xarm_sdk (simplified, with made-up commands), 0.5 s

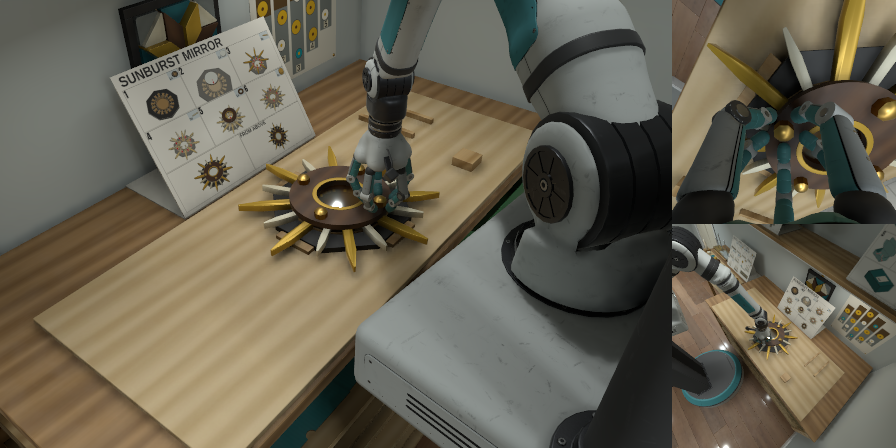R 516 -257 66, 0 0 -100, 99 -11 0, 39, tips 0 -27 147, 26 -9 146, 16 23 146, -16 23 147, -26 -8 146. Base. Camera -68 482 743, 54 -57 -62, -72 -69 1
arm.set_servo_cartesian([516.3, -257.3, 65.6, 179.9, 0.0, 83.9])
arm.set_gripper_position(212)
arm.move_thumb(0.0, -27.4, 146.6)
arm.move_index(25.9, -8.7, 146.4)
arm.move_middle(16.3, 22.5, 146.3)
arm.move_ring(-16.4, 22.5, 146.6)
arm.move_little(-26.2, -8.1, 146.4)
base.move(0.0, 0.0, 0.0)

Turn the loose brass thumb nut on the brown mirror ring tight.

arm.set_servo_cartesian([516.5, -258.0, 65.9, 179.9, 0.3, 142.6])
arm.set_gripper_position(214)
arm.move_thumb(0.0, -27.5, 146.6)
arm.move_index(26.9, -9.1, 146.5)
arm.move_middle(16.3, 22.6, 146.2)
arm.move_ring(-16.5, 22.6, 146.5)
arm.move_little(-26.4, -8.1, 146.4)
